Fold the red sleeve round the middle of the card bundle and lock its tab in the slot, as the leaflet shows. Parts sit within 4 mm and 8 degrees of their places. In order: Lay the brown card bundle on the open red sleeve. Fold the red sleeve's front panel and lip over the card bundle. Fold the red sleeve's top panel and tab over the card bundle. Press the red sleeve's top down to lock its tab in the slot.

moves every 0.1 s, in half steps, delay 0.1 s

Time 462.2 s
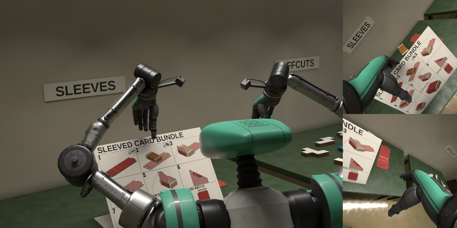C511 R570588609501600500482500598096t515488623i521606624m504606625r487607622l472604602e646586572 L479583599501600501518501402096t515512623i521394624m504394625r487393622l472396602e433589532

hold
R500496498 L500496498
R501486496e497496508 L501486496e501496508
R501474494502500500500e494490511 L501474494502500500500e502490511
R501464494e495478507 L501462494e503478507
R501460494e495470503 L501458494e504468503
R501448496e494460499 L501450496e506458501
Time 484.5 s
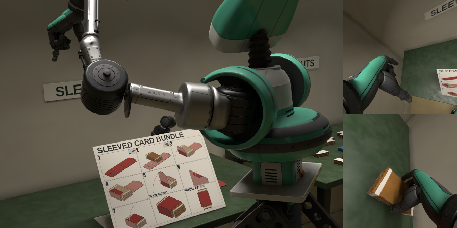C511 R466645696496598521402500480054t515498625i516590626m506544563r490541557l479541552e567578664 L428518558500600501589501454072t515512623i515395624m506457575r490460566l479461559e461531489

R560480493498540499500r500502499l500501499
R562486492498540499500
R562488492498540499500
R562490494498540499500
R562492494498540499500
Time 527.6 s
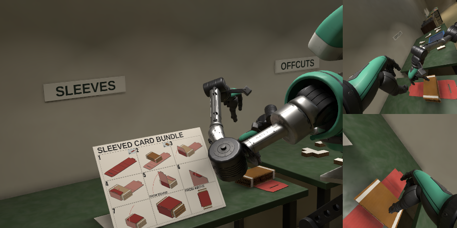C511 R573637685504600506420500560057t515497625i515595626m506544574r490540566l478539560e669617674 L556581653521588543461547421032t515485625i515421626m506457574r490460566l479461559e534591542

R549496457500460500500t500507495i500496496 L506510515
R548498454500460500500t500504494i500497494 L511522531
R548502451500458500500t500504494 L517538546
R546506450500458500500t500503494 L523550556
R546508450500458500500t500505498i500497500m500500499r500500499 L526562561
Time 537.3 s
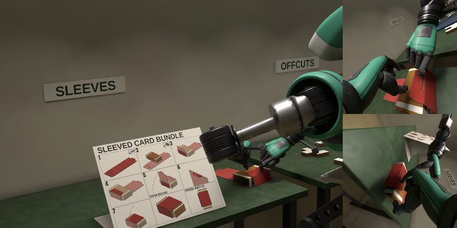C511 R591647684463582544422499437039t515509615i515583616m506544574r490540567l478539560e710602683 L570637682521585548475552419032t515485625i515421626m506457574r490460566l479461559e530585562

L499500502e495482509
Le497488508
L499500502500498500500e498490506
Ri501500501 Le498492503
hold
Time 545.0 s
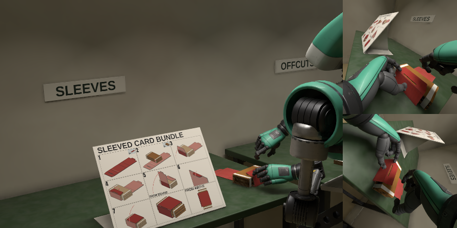C511 R586638692470586542418499442032t516515608i516580610m506544574r490540567l478539560e704606690 L581649667452549573588528539024t515480624i519425625m506457575r490460566l479461559e592640564

R402496571482518491500t500503499i500498499r500500499 L493520502496498495500i495503500
R400508567485518491500t500509498i501492497m500500497r500500497l501500498 Li495504500
R400520564485518491500t500502500i500498500m501500500r500500499l501500500
R398532563483518492500t500499500i500500501m500500501 L493520502i494504500
R400544557483518492500t500497501i499503501r500500501
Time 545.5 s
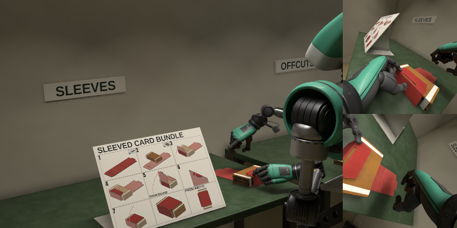C511 R563639710483593532410498456022t516521606i517573607m506544573r490540565l479539559e675608693 L581648667450549572587528541024t515480624i518425626m506457575r490460566l479461559e593640566

R405556551485518491500i500502500r500500501 Li494505499
R424562540486518492500 Li494506499
R441564530488516493500
R463556519489514494500 Li494506499
R476542512491512495500 Li494506499
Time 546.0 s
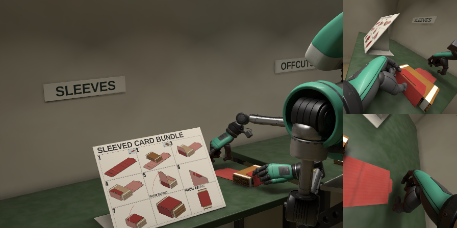C511 R544653719494598520405500470025t516519607i516575607m506544575r490540566l479539560e647602686 L581648667450548572587528541024t515480624i516425626m506457575r490460566l479461559e593640566

R489526507 Li494507498
hold
R498504503
Li495507499
R499506502
R498524499500498500500 Li495508499
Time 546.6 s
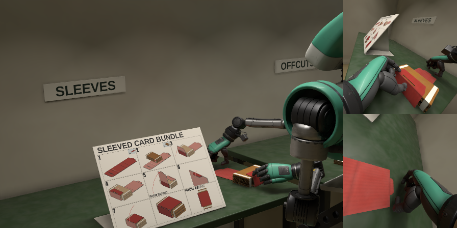C511 R543657720496598517404501474025t516519607i516575607m506544575r490540566l479539560e640600683 L581648667450548572587529541024t515480624i515426625m506457575r490460566l479461559e593640566

R501542496500496500500
R505540491499496502500
R510522487498498503500 Li496508498
R517520485498500503500
R517518485498500499500t503498501
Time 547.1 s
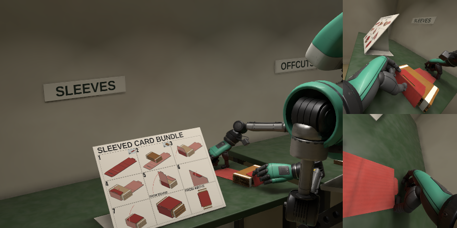C511 R543661718494598517404499471024t514520606i516575606m506544575r490540566l479539560e641602682 L581648667450548572587529541023t515480624i515426626m506457575r490460566l479461559e593640566

R511516489504500488500t505497501i500500502 Li496508498
R509512492509500479500t508496502
R505510494510498477500t509495501
R506510492510494480500t509497501 Li496508499
R506510492512490481500t510497500 Lt500499500i498505499
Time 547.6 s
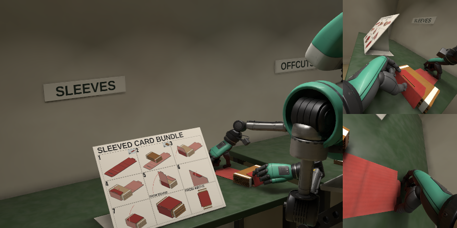C511 R545660717501598522405508471025t512519607i516575607m506544575r490540566l479539560e642602683 L580648667450548572587529541023t515480624i515427625m506457575r490460566l479461559e593640566

R507508491512488481500i500500502 Lt500495499i500506499m500500498r500500499l500500499
R507508491512488481500t511497500 Lt501491499i501509499m500500497r500500497l501500497
R507510491513486483500i500501502 Lt500490498i500511498m500500497
R507510491513486483500t512498500 Lt501488498i500515498m500500497r500500497
R507510491513484483500 Lt501491498i499514497m500500497r500500497l500500498
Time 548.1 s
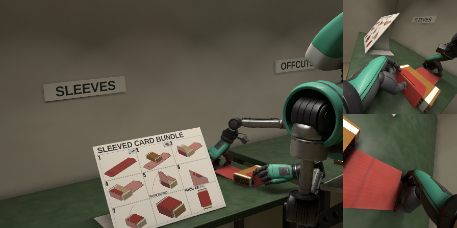C511 R546659717510594533410523462027t514518607i516575607m506544575r490540566l479539560e638599682 L581648666451549572587528541019t515475624i518426625m506457572r490460564l479461557e593640566

R508512493514480488500t502501500 Lt501495499i499513498m500500497l500500498
R506514495512476494500t494502500 Lt501499500i498510498m500500497r500500497l500500498
R507516498506482495500t493502500 Lt500502501i497508499m500500497r500500497l501499498
Rt495501500 Lt500503501i497506499m500500497l500499498
Lt500505501i497505499m500499498r499499499
